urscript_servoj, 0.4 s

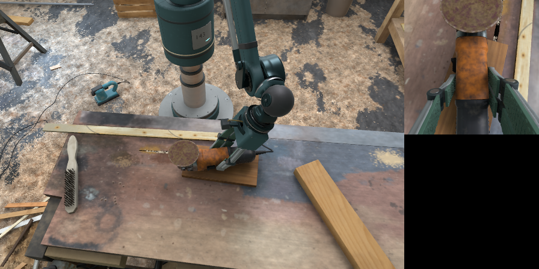R joints 19 46 143 -28 97 -78, 757 -398 67, -26 -40 -88, -84 54 0, 61. Torso joints 169. Camera 1110 -703 898, -47 31 -83, 61 79 -5
servoj([0.3288, 0.7963, 2.4997, -0.4895, 1.6867, -1.3562])
rq_move(161)
set_torso([0.169])

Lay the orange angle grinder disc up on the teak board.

servoj([0.3215, 0.8087, 2.5117, -0.5074, 1.6879, -1.3466])
rq_move(175)
